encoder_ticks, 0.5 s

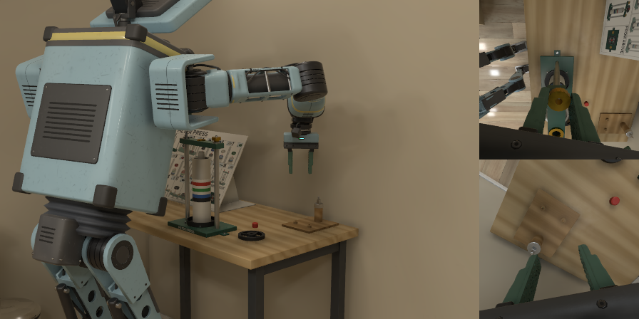R joints 114 40 -114 79 99 -72 6, 565 -297 188, 0 0 -100, -50 86 0, 51. L joints 125 23 -95 111 -76 86 150, 395 52 338, 1 0 -100, 89 -45 1, 27. Torso joints 471. Base. Camera -1302 -1256 570, 83 53 -16, 54 -84 0
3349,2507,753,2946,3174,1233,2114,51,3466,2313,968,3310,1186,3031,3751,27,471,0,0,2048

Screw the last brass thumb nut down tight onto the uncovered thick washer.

3228,2423,792,2664,3193,1259,1606,51,3466,2238,976,3292,1198,3020,3814,0,472,0,0,2048
